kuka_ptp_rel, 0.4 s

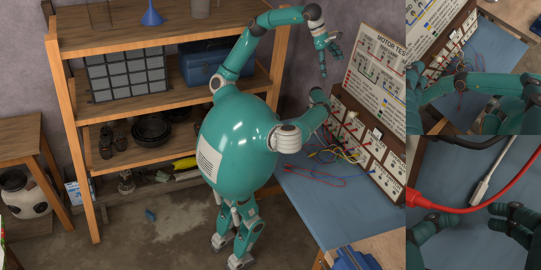R joints 97 7 -94 39 98 -79 -142, 543 28 13, -2 -13 -99, -97 -23 5, 35, tips 0 -26 130, 12 25 131, -12 26 131. L joints 159 31 -75 65 -46 85 -79, 283 -174 612, 26 -45 -85, -93 -34 -11, 126, tips 0 75 145, 12 -74 147, -12 -74 147. Torso joints 477. Base. Camera -855 -965 1350, 41 63 -66, 84 -54 0

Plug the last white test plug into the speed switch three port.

R: PTP_REL {A1 -0.87, A2 4.47, A3 -1.34, A4 8.22, A5 -2.52, A6 0.96, A7 1.22}
L: PTP_REL {A1 -0.01, A2 0.09, A3 0.01, A4 0.10, A5 0.00, A6 -0.02, A7 0.02}
